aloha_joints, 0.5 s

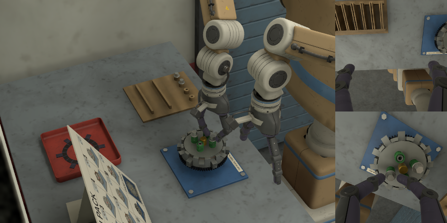R joints 122 -7 -127 101 -45 23 -98, 346 -60 123, -1 0 -100, 43 -91 0, 19, tips 0 -18 146, 0 17 147. L joints 131 21 -110 112 -71 32 -90, 347 172 249, 0 0 -100, 0 -100 0, 126, tips 0 75 146, 0 -74 147. Torso joints 501. Base. Camera 859 921 1128, -28 -71 -64, -92 39 -3
[2.278, 0.363, -1.917, 1.960, -1.246, 0.556, -1.565, 1.00, 0.000, 0.075, 0.146, 0.000, -0.074, 0.147, 2.124, -0.115, -2.223, 1.767, -0.780, 0.397, -1.717, 0.15, 0.000, -0.018, 0.146, 0.000, 0.017, 0.147, 0.501, 0.000, 0.000, 0.000]

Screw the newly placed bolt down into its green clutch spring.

[2.277, 0.364, -1.918, 1.961, -1.245, 0.554, -1.566, 1.00, 0.000, 0.075, 0.146, 0.000, -0.074, 0.147, 2.116, -0.113, -2.216, 1.765, -0.791, 0.389, -2.403, 0.00, 0.000, -0.011, 0.146, 0.000, 0.010, 0.147, 0.501, 0.000, 0.000, 0.000]
